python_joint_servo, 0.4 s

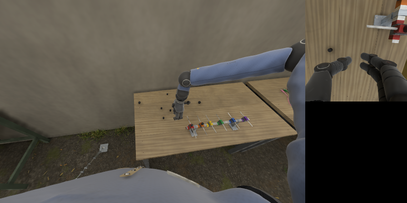R joints 96 30 -119 118 -65 -7 -22, 613 -110 114, 0 -1 -100, -95 -30 0, 23, tips 0 -24 177, 15 22 178, -15 22 178. Torso joints 863. Base. Camera 134 5 834, 63 10 -77, 16 -99 0
arm.servo_j([1.669, 0.521, -2.073, 2.055, -1.137, -0.130, -0.388])
arm.gripper.move(0.023)
arm.move_thumb(0.000, -0.024, 0.177)
arm.move_index(0.015, 0.022, 0.178)
arm.move_middle(-0.015, 0.022, 0.178)
torso.move(0.863)
base.move(0.000, 0.000, 0.000)

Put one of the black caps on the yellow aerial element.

arm.servo_j([1.603, 0.360, -2.046, 1.918, -1.123, -0.133, -0.350])
torso.move(0.861)
base.move(0.000, 0.000, 0.001)
